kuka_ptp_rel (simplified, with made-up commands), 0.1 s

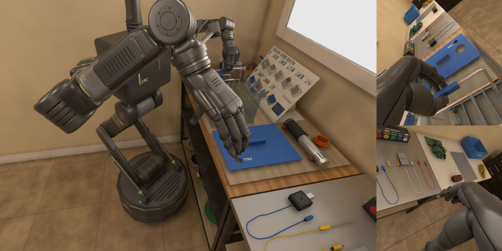R joints 109 41 -65 78 -108 97 -148, 568 -265 428, 0 0 -100, 100 0 0, 96, tips 15 -12 123, 21 106 124, 4 106 125, -13 107 122, -28 104 102. L joints 101 120 -80 134 119 -62 -28, 262 366 248, 13 -11 -99, -76 63 -17, 7, tips 15 -35 124, 24 -57 125, 6 -57 125, -10 -42 56, -22 -42 51. Torso joints 282. Base. Camera 707 -554 719, -45 60 -66, 78 62 4

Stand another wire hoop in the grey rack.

L: PTP_REL {A1 -0.67, A2 0.36, A3 -2.33, A4 0.16, A5 -0.99, A6 2.00, A7 -1.43}
L: GRIP(0.0)
